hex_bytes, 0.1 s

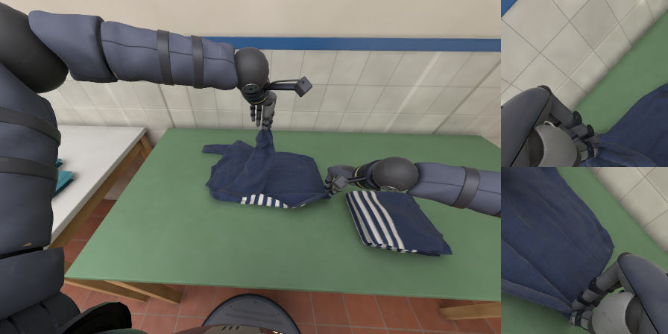R 266 456 332, 0 100 0, -18 0 98, 0, tips 15 39 125, 20 53 126, 7 52 127, -13 47 122, -27 49 109. L 50 280 456, 3 99 10, -31 10 -95, 0, tips 15 -41 125, 23 -51 126, 5 -51 126, -12 -47 121, -28 -49 110. Head 7 46. Camera 521, 0 72 70, 100 0 0

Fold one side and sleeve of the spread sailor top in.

7F48237FF8007FA82BFFF8008008008008008008008008008008008008008008007E178C85C800800800FEF800800800800800800800800800800800800800800800800800
